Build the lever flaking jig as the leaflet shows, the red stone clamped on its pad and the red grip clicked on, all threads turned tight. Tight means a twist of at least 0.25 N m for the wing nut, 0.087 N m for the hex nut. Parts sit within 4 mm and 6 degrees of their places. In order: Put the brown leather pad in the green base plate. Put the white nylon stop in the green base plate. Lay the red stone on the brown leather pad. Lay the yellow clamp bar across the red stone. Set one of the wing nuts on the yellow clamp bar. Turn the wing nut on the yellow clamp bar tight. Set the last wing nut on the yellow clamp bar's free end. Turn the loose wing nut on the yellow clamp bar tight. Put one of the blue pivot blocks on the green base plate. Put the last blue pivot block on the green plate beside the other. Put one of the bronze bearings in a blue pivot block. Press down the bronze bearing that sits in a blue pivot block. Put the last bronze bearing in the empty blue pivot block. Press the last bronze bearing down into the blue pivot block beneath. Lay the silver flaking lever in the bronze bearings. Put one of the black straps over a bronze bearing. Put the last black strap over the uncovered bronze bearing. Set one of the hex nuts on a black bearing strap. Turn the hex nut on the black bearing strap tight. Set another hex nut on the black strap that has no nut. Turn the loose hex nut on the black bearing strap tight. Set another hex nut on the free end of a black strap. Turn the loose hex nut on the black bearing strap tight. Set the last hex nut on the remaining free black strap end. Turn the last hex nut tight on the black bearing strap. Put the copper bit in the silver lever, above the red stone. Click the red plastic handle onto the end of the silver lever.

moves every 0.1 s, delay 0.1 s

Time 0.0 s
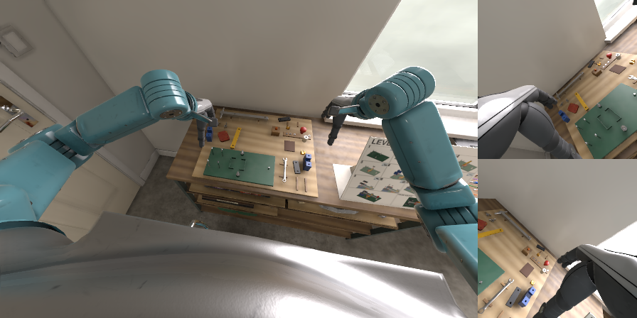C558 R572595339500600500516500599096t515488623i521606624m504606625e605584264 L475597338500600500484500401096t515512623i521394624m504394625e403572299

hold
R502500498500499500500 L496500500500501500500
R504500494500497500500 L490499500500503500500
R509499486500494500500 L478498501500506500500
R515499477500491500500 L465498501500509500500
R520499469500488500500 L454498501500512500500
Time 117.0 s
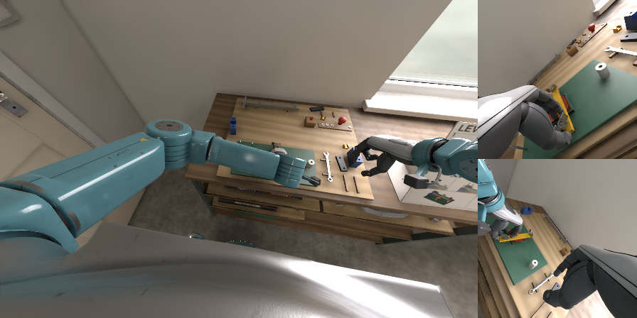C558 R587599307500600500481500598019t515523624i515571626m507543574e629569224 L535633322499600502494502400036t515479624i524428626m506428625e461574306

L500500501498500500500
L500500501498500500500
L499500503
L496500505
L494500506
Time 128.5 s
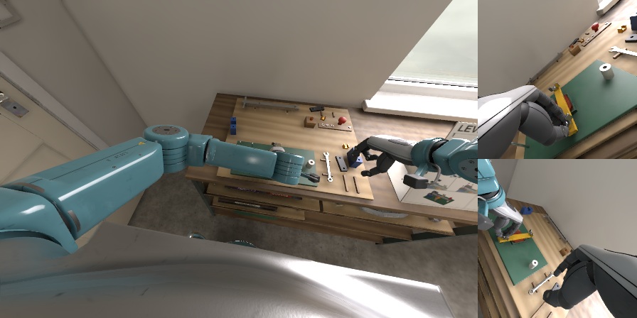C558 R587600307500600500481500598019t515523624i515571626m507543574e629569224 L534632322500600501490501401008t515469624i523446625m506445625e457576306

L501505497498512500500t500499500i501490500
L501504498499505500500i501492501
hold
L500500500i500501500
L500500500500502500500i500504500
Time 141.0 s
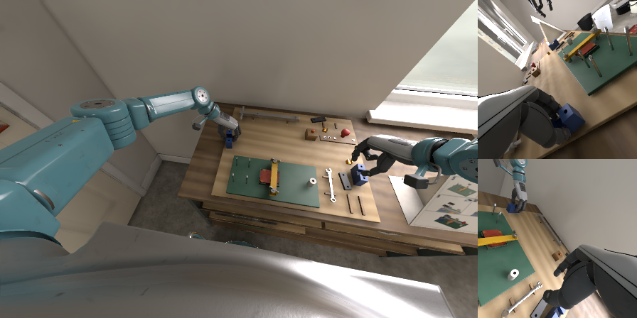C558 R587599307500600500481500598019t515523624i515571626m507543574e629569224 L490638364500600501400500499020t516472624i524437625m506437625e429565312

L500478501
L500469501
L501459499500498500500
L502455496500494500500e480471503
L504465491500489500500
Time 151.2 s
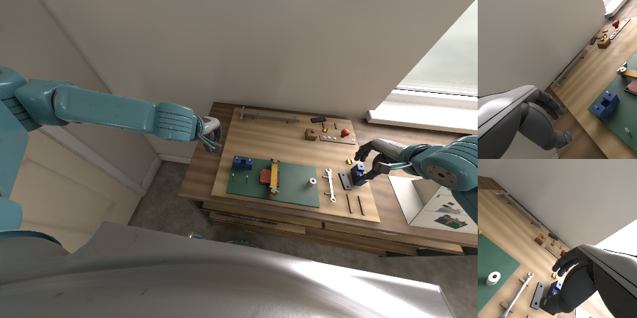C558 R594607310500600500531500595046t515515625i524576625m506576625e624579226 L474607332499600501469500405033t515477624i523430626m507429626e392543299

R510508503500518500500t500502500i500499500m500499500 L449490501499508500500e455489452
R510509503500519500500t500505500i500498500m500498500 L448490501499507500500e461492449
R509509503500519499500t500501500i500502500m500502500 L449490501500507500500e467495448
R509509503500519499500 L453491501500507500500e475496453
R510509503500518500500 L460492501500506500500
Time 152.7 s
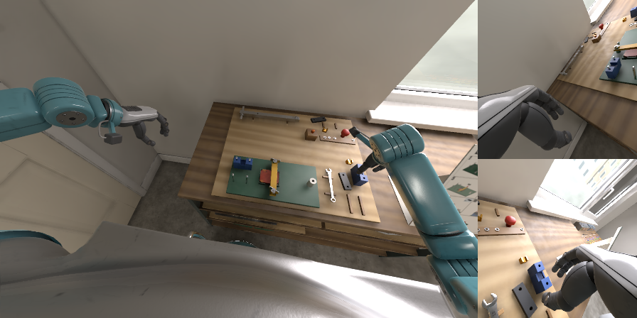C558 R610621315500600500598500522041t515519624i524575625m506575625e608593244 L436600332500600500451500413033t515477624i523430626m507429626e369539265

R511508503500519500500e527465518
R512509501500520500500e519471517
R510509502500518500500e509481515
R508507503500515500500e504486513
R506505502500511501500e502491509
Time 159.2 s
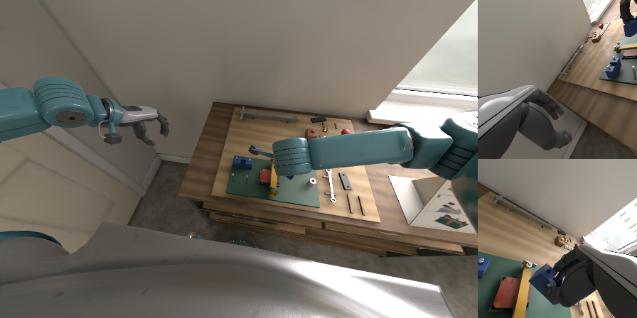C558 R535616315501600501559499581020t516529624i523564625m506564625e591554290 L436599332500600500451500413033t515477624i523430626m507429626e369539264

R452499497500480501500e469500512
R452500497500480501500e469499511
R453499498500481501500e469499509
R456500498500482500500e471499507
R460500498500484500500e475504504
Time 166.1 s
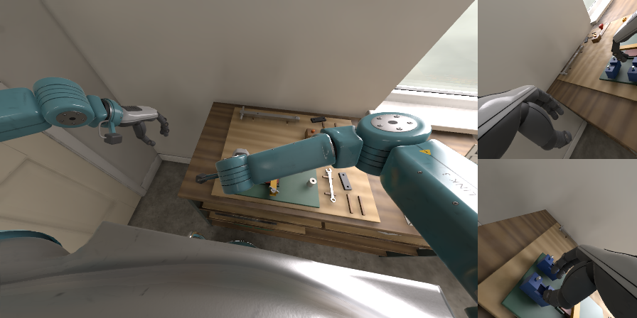C558 R502622314504600501518499598033t515523624i524570625m507571625e567559295 L436600332500600500451500413033t515477624i523430626m507429626e369539265

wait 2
Rt499498500i499503501m499499500
Rt499491501i498512502m499490494
Rt500478501i496524501m498478477
Rt500471499i495529498m499477462
Rt501474498i494523497m502485459
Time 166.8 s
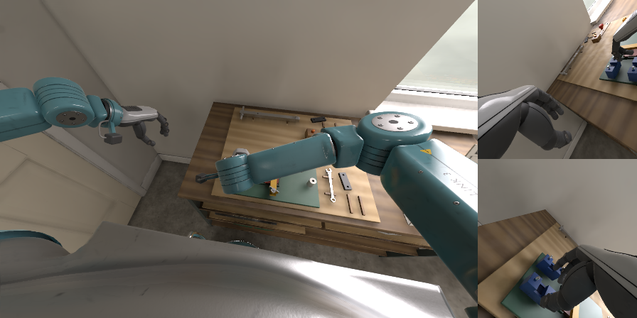C558 R502622314504600500518499598053t515503626i521594627m505549602e567559295 L436600332500600500451500413033t515477624i523430626m507429626e369539265

Ri495512497
Rm500498491
Rm500500496
hold
hold
R506500502t499507501i499491501e505495501
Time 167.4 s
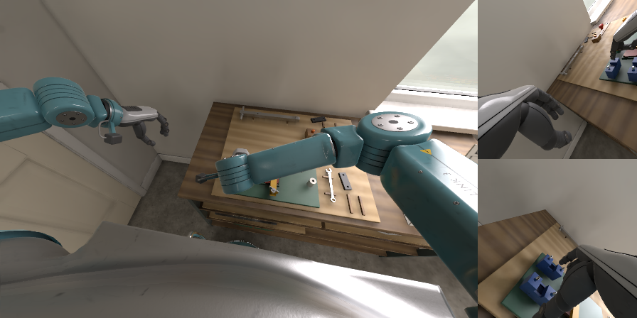C558 R502622313504600500518499598072t516488623i516606624m506544575e567559295 L436600332500600500451500413033t515477624i523430626m507429626e369539265

R515500503t499513502i499485502
R529500506t500515500i500484496
R541500508t500512495i500487490
R550500510t500510490i501488483e549489490
R554500510500499501500t501511484i501490487e552486485
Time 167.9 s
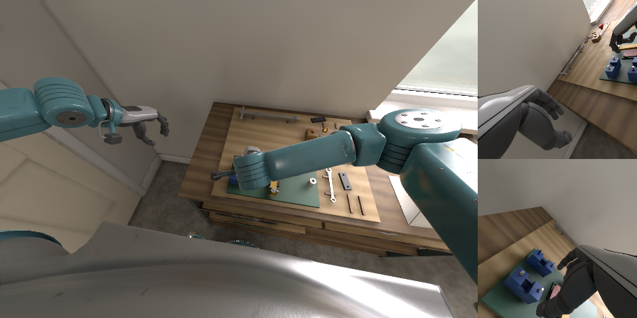C558 R515623316504600500518499598043t515506622i515584618m506544574e583556292 L436600332500600500451500413033t515477624i523430626m507429626e369539264

R556499511t501510487i502490493e553485480
R556500510t501511491i501490498e550487476
R556500511t501511497i501495500e547487473
R556500511t500504499i500500499e544488470
R556500511500500500500t500503499i501497499m500500499e540488468
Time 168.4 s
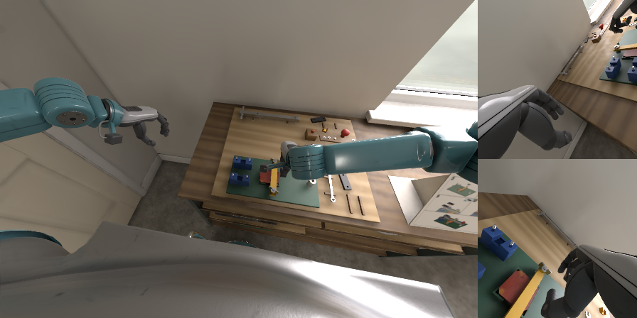C558 R545622322503600501517499599020t517522607i517570608m506544574e609549280 L436600332500600500451500413033t515477624i523430626m507429626e369539265

R556500511500500501500t500497500i500497500m500499500e536488466
R556500511t500501500e531489466
R556500510t500503499i500498499e526491467
R556500510500500500500t500510497i501492497m500500497e522491469
R556500511t500501500i500500501m500501500
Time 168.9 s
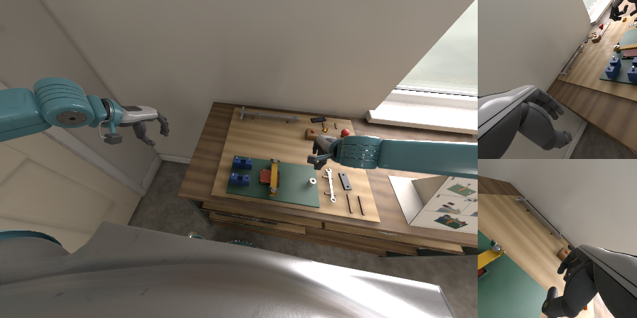C558 R571623327502600500517499599017t517524606i517568607m506543574e622544265 L436600332500600500451500413033t515477624i523430626m507429626e369539265

R556500511500500501500t500500501
R556500511i499504502
R556500511m500500501
R555501511500499500500e505493489
R551504510
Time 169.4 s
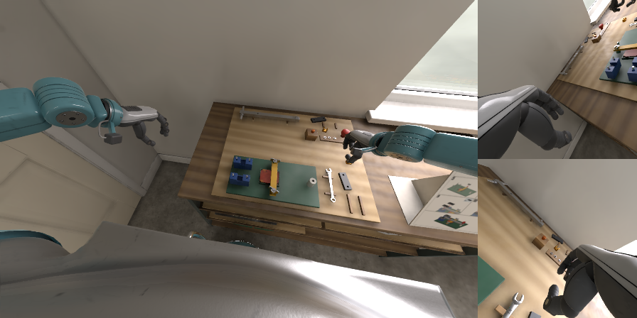C558 R601623333501600500516500599014t517526606i517567608m506544574e630541252 L436600332500600500451500413033t515477624i523430626m507429626e369539265

R545509509500500500500
R530520505
R515527503
R505526501
R501518500
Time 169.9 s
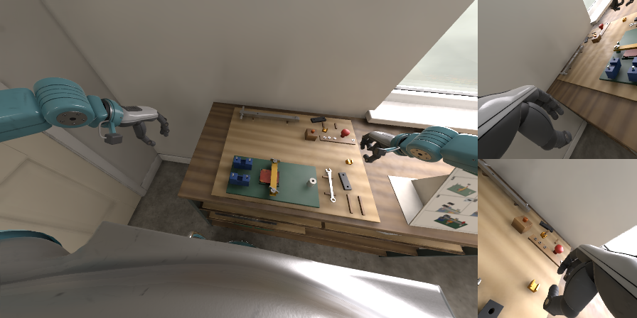C558 R621632337500600500516500599014t517526606i517568608m506544574e629544254 L436600332500600500451500413033t515477624i523430626m507429626e369539265

R499510500
hold
hold
hold
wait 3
R497504500500499500500
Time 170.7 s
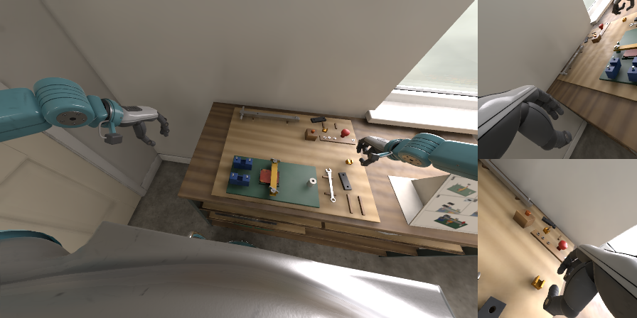C558 R620635337501600500516500599014t517526606i517568608m506544574e629546255 L436600332500600500451500413033t515477624i523430626m507429626e369539265

R494508500500498501500
R492514500500497501500
R491518501500497500500
R494519501500498500500
R497518500
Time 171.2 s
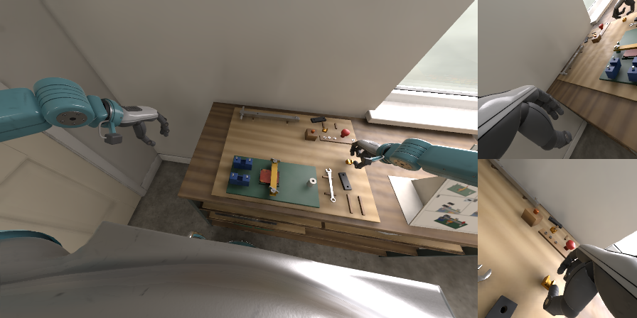C558 R617643337500600500512500599014t517526606i517568608m506544574e627550257 L436600332500600500451500413033t515477624i523430626m507429626e369539265

R500515500
R501512499
R500506500
R500502500
hold
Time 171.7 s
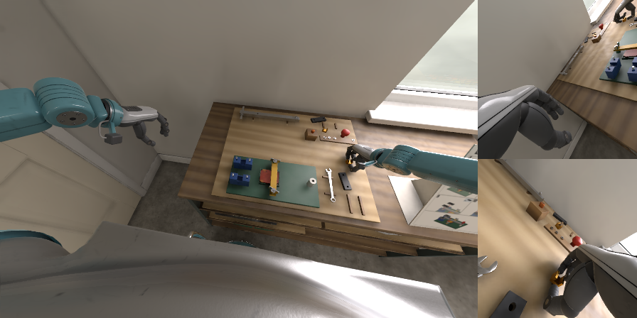C558 R617647337500600500512500599014t517526606i517567608m506544574e625553258 L436600332500600500451500413033t515477624i523430626m507429626e369539265

Rt501503500i501497500
Rt501505500i501495500
Ri501495500
Ri500495500
Ri500495500
Rt500502500i500495500
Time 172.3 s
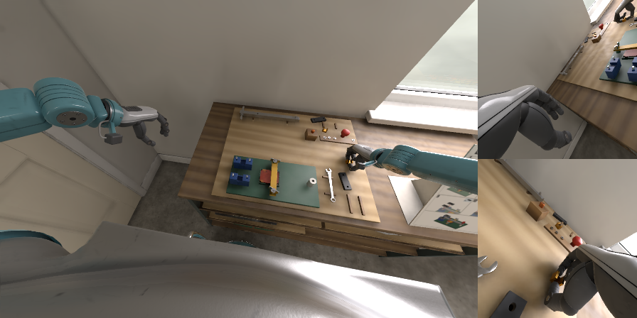C558 R617647337500600500512500599006t518531607i518561608m506544574e625553258 L436600332500600500451500413033t515477624i523430626m507429626e369539265

Rt500502500i500499500
Rt500500499i500499499
Rt500502498i501497498m500500498
Rt500504497i501494497m500500497
Rm500500497
Rt501504498i501493497m500500497
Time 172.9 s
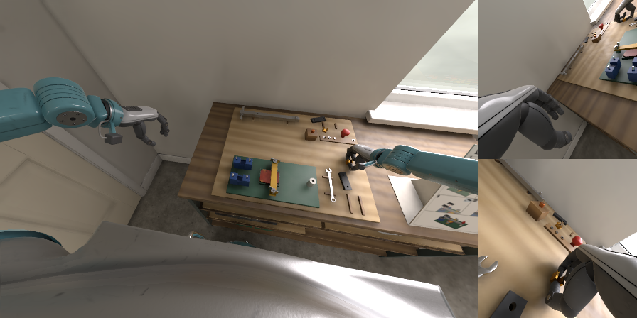C558 R617648337500600500512500599004t518532606i518560608m506544573e625553258 L436600332500600500451500413033t515477624i523430626m507429626e369539265

Rm500500497
Rm500500497
Rt500504498m500500497
hold
R500498500m500500497
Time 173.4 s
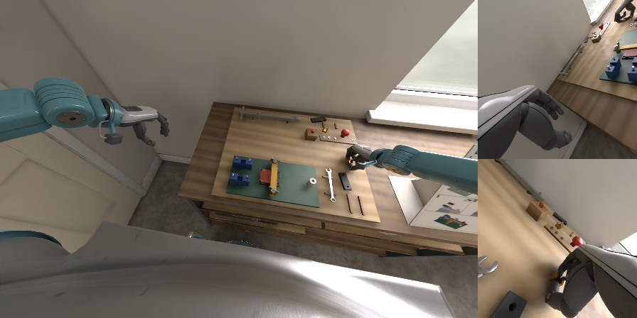C558 R617647337500600500512500599004t518533606i518560608m506544567e625553258 L436600332500600500451500413033t515477624i523430626m507429626e369539265

R500493500e501492502
R500484501m500500497e503486500
R500473501
R499463500
R497453499m500501499
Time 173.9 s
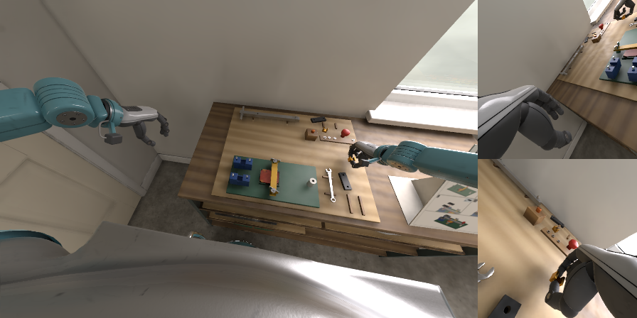C558 R617639337500600500512500599004t518533606i518559608m506544564e628546256 L436600332500600500451500413033t515477624i523430626m507429626e369539264

R485456499e508484486
R467470498
R453486498
R447495498500501500500
R444499498
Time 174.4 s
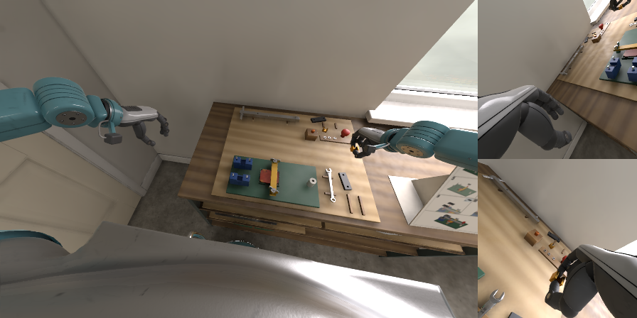C558 R602623336500600500512500599004t518533606i518559608m506545563e629542255 L436599332500600500451500413033t515477624i523430626m507429626e369539264

R444500497e487504524
R444500497
R445500498
R444500498500501501500
R444500497e475506531
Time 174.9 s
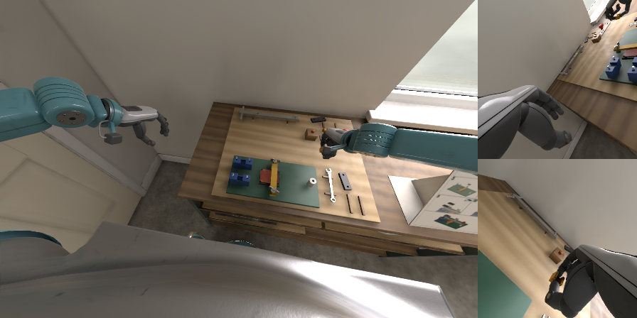C558 R573623335500600500513500599004t518533606i518559608m506545563e620546268 L436600332500600500451500413033t515477624i523430626m507429626e369539265

R445500497
R445500497
R445500497499501500500
R445500497e460508529
R444500497500501500500e457507527
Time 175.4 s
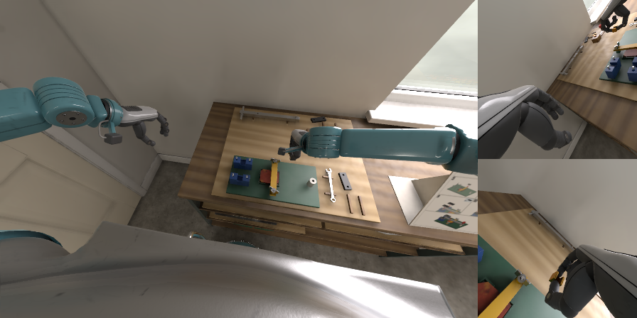C558 R543623333499600500515500599004t518533606i518559608m506545563e602551284 L436599332500600500451500413033t515477624i523430626m507429626e369539265

R445500497e455508524
R445500497e453509520
R445500497e452509517
R451504498e455510512
R462513498500501500500e462513506
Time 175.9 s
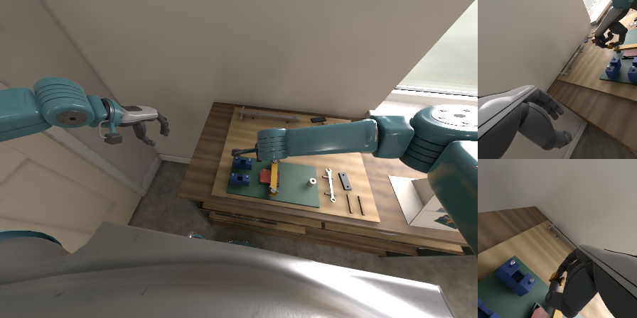C558 R517623332500600500515500599004t518533606i518559608m506545563e583554293 L436600332500600500451500413033t515477624i523430626m507429626e369539265

R476518499
R489518499
R497513500
hold
hold
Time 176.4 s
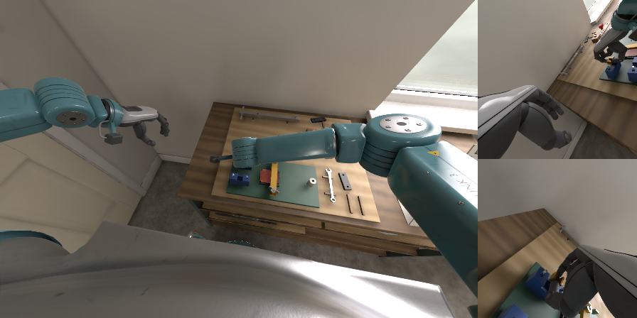C558 R505631331500600500516500599004t518533606i518559608m506545563e571561294 L436600332500600500451500413033t515477624i523430626m507429626e369539265

hold
hold
R500500500
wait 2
R500501499499499497500
R501502499498497493500
R501503499497497491500
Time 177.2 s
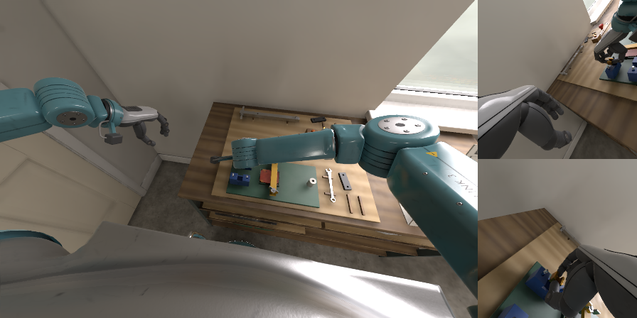C558 R506631331503600499515501599004t518533606i518559608m506545563e569560294 L436600332500600500451500413033t515477624i523430626m507429626e369539265

R500504499497497492500
R500505499498498495500
R500505500
R499504500
R498502500
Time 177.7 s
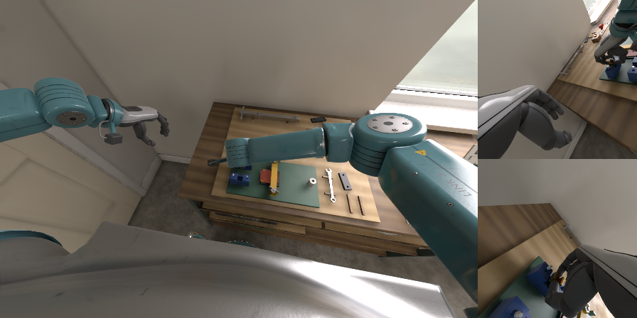C558 R506633331512599496512503599004t518533606i518559608m506545563e566561295 L436600332500600500451500413033t515477624i523430626m507429626e369539265

R498501500
R498501500500500501500
R499501500501500505500
R501503500502500510500t498504498e515502498
R501505500502500510500
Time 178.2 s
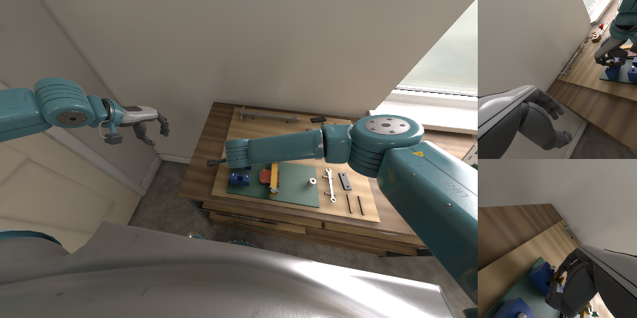C558 R505634331507600497512502599004t518533606i518559608m506545563e568561294 L436600332500600500451500413033t515477624i523430626m507429626e369539265

R502505500501500507500
R501505500
R501504500
R501503501
R501502502
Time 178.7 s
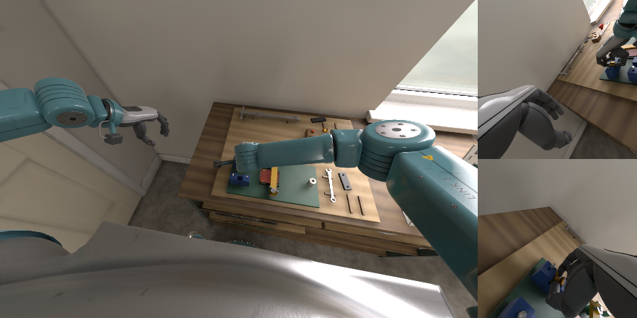C558 R505636331499600498511502599004t517533606i518560608m506545563e571563293 L436600332500600500451500413033t515477624i523430626m507429626e369539265

hold
R501501502
R501501502
hold
hold
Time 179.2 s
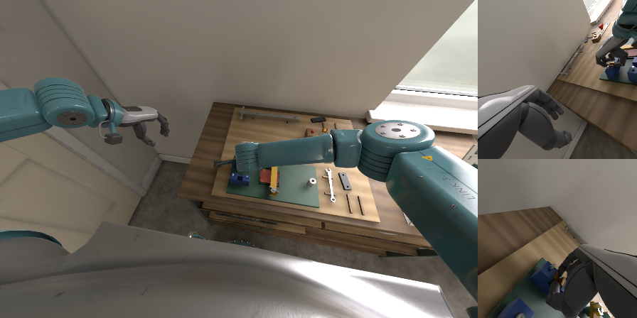C557 R506637331499600498511502599004t517532607i518559608m506545563e571563293 L436600332500600500451500413033t515477624i523430626m507429626e369539265

hold
Rt500502499i500497499
Rt500501500i500499500
Rt500499500i500501500
Rt500498500i500502500
Rt500497500i500503500
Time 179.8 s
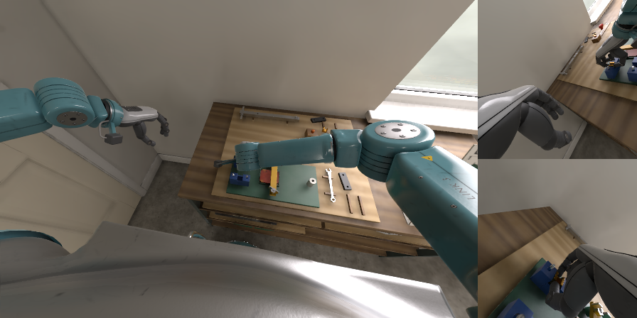C557 R506637332499600498511502599006t517531607i518560608m506545563e571563293 L436600332500600500451500413033t515477624i523430626m507429626e369539265

Rt499497500i499504500
R500500500t499496500i499505500
Ri499505500
Rt500499500i499504500m500500502
R500500500500500501500t501501500i500501500m500499506
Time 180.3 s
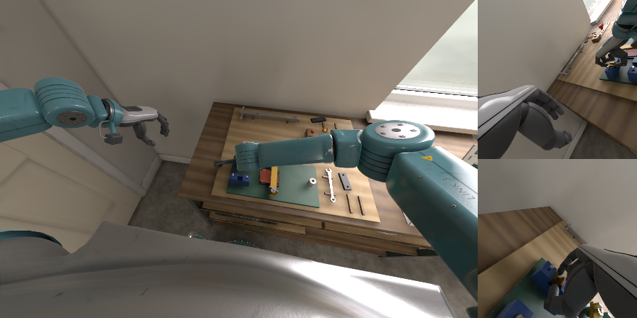C558 R506637332499600498511502599014t516527607i517566608m506545563e571563293 L436600332500600500451500413033t515477624i523430626m507429626e369539265

Rm500500506
Ri500499500m500500506
Rm500500505
Rm500499504
R500497500m500500502
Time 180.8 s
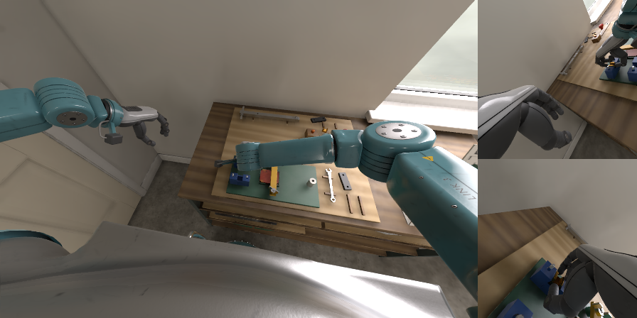C558 R506637332498600498511502599012t517528607i517566608m506544572e572563293 L436600332500600500451500413033t515477624i523430626m507429626e369539265

R500493500m500500502
R502487500
R506480499
R507478498
R507480499e508486503
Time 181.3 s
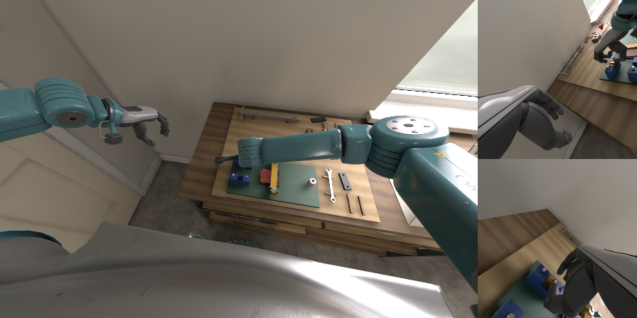C558 R507630331498600498511502599012t517528607i517566608m506543574e574560294 L436600332500600500451500413033t515477624i523430626m507429626e369539265

R504487499
R502494500
hold
hold
R498503504500500499500
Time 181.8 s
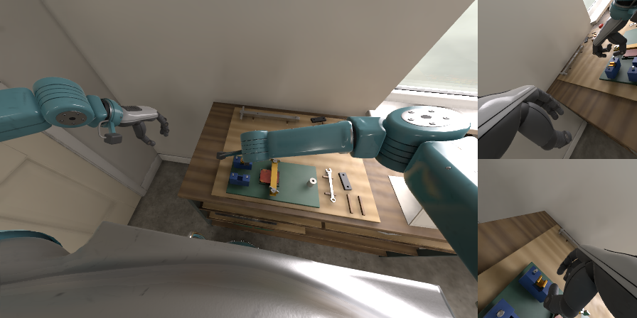C558 R509625331498600498511502599012t517528607i517566608m506543574e576556294 L436599332500600500451500413033t515477624i523430626m507429626e369539264

R496507507501500499500
R494512510501500499500
R494514511501500499500
R496513508501500499500
R498510503
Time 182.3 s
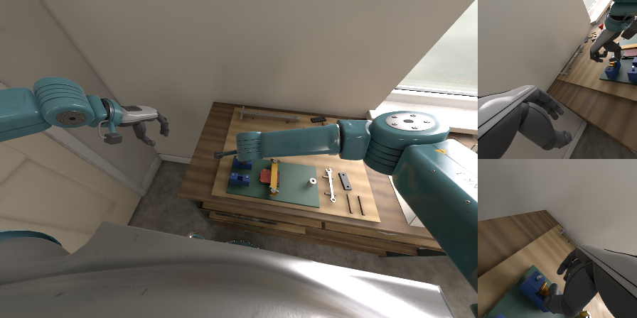C558 R506631336500600499511501599012t517528607i517566608m506543574e571559294 L436600332500600500451500413033t515477624i523430626m507429626e369539264

R499506500
R500503500
hold
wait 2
R500501500
R500503500
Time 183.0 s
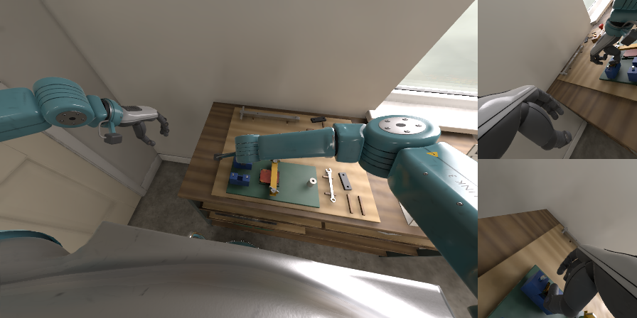C558 R506633336500600500511500599012t517528607i517566608m506543574e571561294 L436599332500600500451500413033t515477624i523430626m507429626e369539265

R500505500
R500506500
R501508500
R501509500
hold
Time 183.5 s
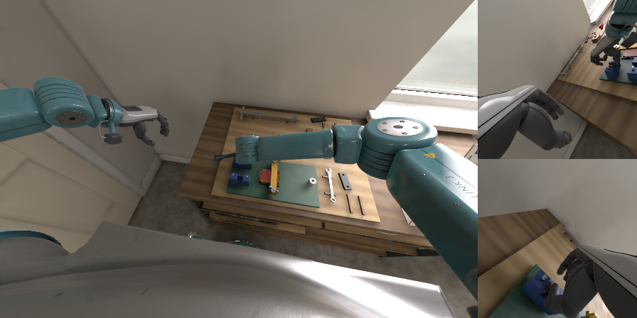C557 R506634336500600500511500599011t517529605i517566608m506543574e571562294 L436599332500600501451500413033t515477624i523430626m507429626e369539265

R501507499
Rt501499502
Rt501499503
hold
R501506500t501498503
R501503500t501498503
R501499499t501498504
R502496497e502494502
R505492494t500498502
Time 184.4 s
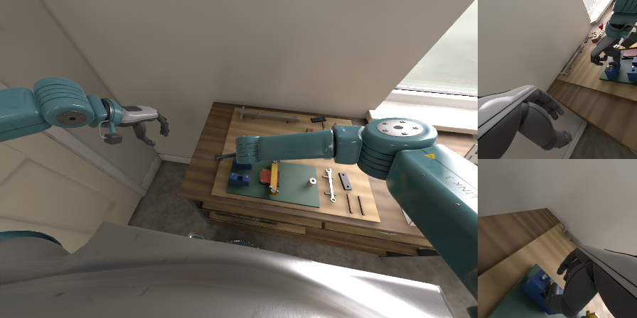C558 R506634336500600499511501599011t518529607i517566608m506543574e571561294 L436600332500600500451500413033t515477624i523430626m507429626e369539264

R510489491t500498501
R513488489t499499499
R511491490t499501498
R507494494
R503498497
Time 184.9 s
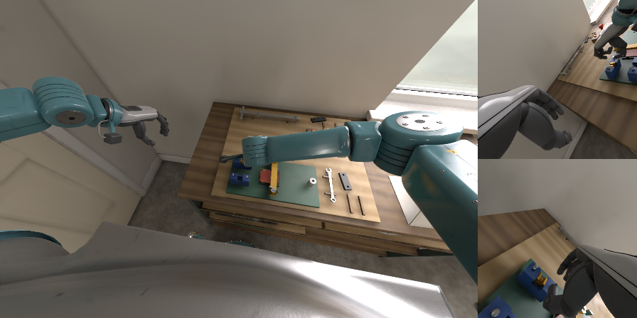C558 R511629331500600500511500599012t517527607i517566608m506543574e578558294 L436599332500600500451500413033t515477624i523430626m507429626e369539264

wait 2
R500500500
hold
R500497500
R500493500
R500487500
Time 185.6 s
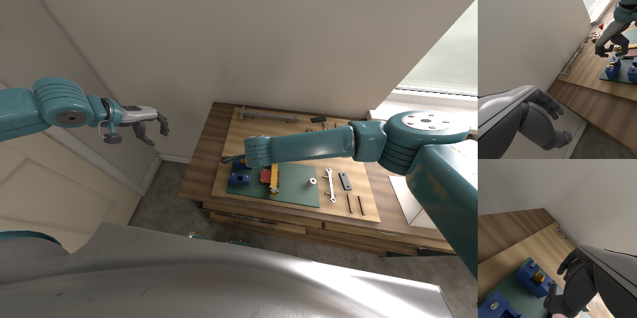C558 R512628330500600500511500599012t517528607i517566608m506543574e578557294 L436599332500600500451500413033t515477624i523430626m507429626e369539264

R500481500
R500481500
R500486500e500489502
R499493500
R499497500
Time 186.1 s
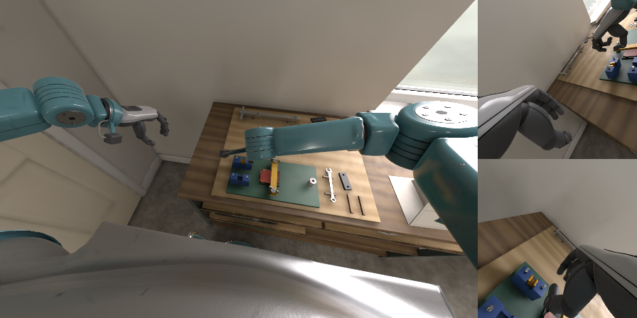C558 R512620331500600500511500599012t517528607i517566608m506543574e579552294 L436599332500600500451500413033t515477624i523430626m507429626e369539265

R500500500
hold
hold
B500499502
B500494510
B500487524
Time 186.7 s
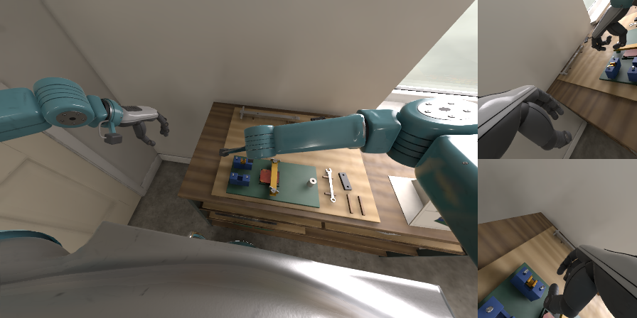C558 R512620331500600500511500599012t517528607i517566608m506543574e579552295 L437600332500600500451500413033t515477624i523430626m507429626e370539264

B501479539
B502471552
B502466562
B503463568
B503461570
